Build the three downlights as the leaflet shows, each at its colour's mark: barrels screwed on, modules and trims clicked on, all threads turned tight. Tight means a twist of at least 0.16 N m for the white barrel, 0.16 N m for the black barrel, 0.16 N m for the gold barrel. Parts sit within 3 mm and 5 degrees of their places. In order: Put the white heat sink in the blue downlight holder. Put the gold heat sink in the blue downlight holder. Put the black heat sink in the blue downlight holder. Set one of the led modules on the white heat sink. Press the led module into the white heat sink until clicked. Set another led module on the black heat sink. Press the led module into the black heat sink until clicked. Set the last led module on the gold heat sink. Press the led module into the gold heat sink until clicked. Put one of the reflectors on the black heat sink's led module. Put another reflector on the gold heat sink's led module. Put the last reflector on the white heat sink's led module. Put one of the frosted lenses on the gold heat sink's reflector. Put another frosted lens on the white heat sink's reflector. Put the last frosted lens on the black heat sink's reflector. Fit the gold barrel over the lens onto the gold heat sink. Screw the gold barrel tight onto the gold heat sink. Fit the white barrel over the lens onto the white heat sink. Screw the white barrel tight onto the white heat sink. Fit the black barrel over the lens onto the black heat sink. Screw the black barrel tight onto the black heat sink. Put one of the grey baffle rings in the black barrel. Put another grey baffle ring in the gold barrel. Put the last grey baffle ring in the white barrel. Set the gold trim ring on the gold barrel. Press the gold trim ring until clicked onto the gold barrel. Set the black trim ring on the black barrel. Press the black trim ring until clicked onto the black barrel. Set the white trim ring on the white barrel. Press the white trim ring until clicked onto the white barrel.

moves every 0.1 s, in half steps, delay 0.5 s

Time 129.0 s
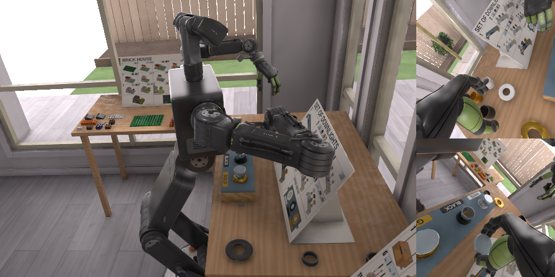C532 R531696543500600500477500597041t515518624i524573625m506574625r490542556l478542551e554641449 L547675634500600499425501566066t515494624i523413625m507413625r490460565l478461559e455634671

hold
hold
hold
hold
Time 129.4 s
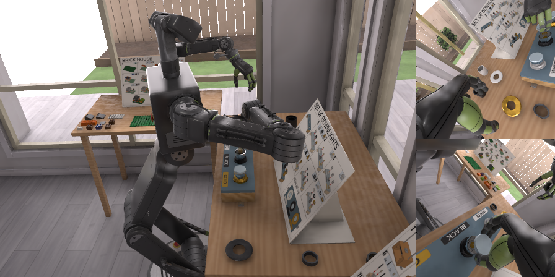C532 R514696555501600500472500596041t515517624i524573625m506574626r490543556l478542551e544641460 L526675647501600499422501562066t515494624i523413625m507413625r490460565l478461559e436634678

hold
hold
hold
hold
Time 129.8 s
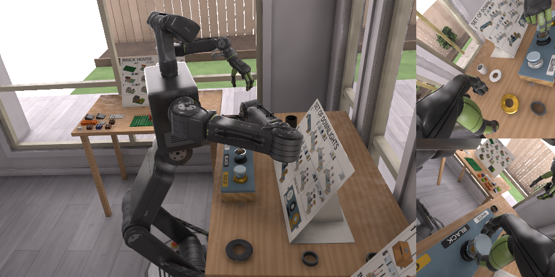C532 R515696555500600500472500596041t515517624i524573625m506574626r490543556l478542551e544641461 L527676646500600500421500562066t515494624i523413625m507413625r490460565l478461559e436634678

hold
R500500497503500500500
R503502497504500499500
R506502495504500499500 L496498498
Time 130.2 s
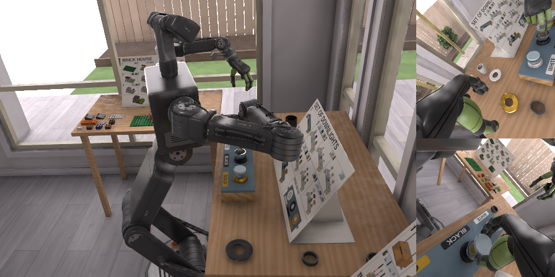C532 R514696556500600500472500596041t515517624i524573625m506574626r490543556l478542551e544641461 L526676647500600499421500562066t515494624i523413625m507413625r490460565l478461559e435634678

R506504495
R502506496503500500500
R500508497
R499508498
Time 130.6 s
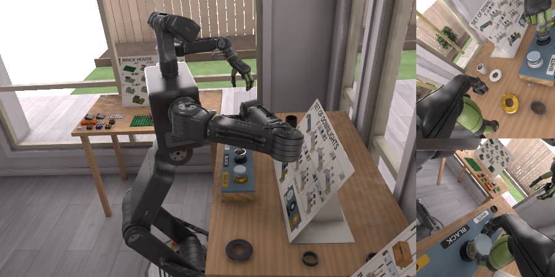C532 R515696556500600501472499596041t515517624i524573625m506574626r490543556l478542551e543642460 L526676647500600500421500562066t515494624i523413625m507413625r490460565l478461559e435634678

R499508498
R499508498
R499508498
R497510497
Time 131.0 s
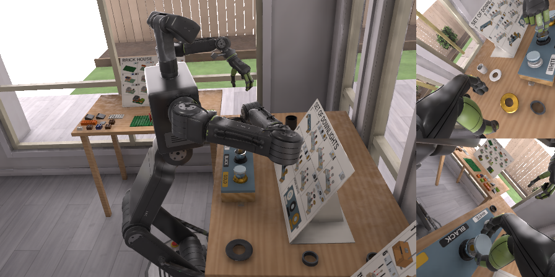C532 R516698555500600503472497596041t515517624i524573625m506574626r490543556l478542551e543643458 L526676647500600500421500562066t515494624i523413625m507413625r490460565l478461559e435634678

R497510497
R500508497
R499508498
R497508497t502510498
